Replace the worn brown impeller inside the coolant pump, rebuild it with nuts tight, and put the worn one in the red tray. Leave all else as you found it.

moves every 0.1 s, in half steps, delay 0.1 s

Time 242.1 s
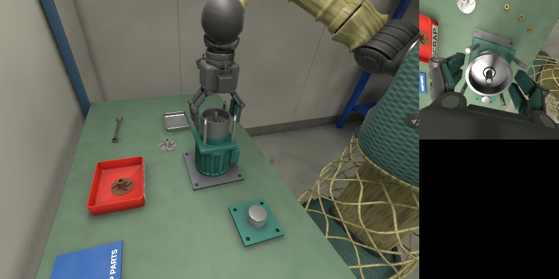C538 R508573361499600500595501530098e538479471

R502458500
R500432500
R498420500e519478508
R485430509e515488513
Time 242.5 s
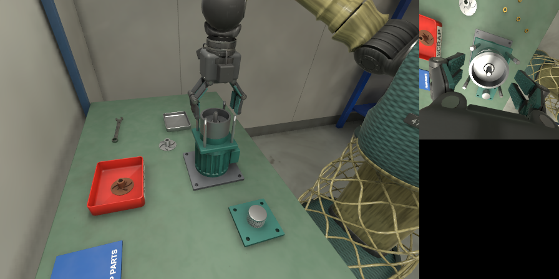C538 R508562361499600500595501530098e542475473

R460452525e509502517
R431478542e506512522
R410500556e500524524
R403520560e494532521
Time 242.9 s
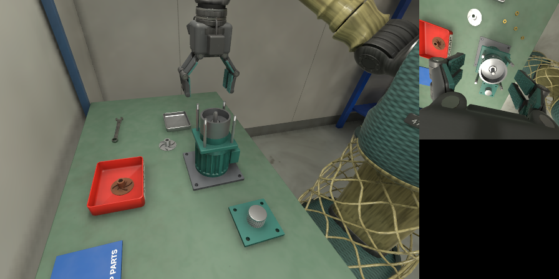C538 R498554367499600500595501530098e543477478

R405538560e489536513
R416558553e487538509
R429572544e484536503
R443590537e482536500
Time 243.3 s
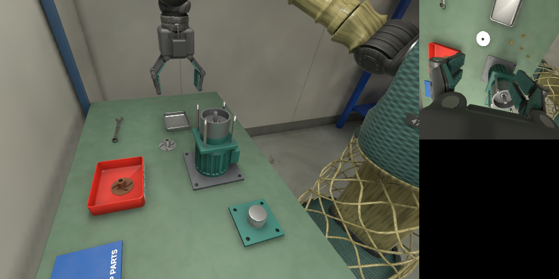C538 R478563379500600500595500530098e540485480

R456604528e478542496
R469612519e477544494
R481612512e477540490
R491600507e481532490
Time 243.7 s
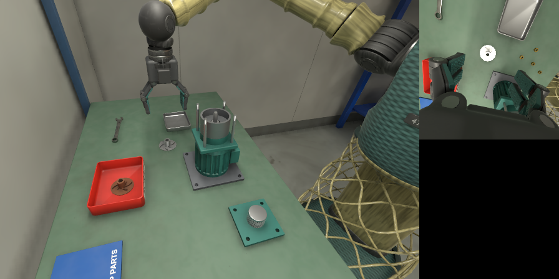C538 R469585385500600501595500530098e535494479

R498578502e483526487
R502552500e489520493
R502522498
hold
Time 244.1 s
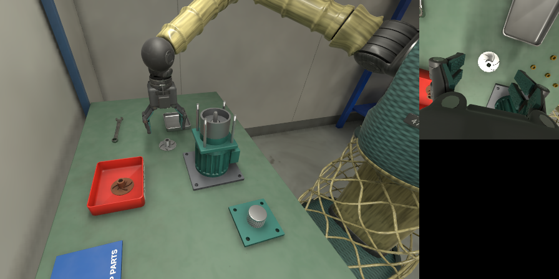C538 R468600386500600501595500530098e533498477

R502498500
hold
R500504500500500500460
R500508498500500500460
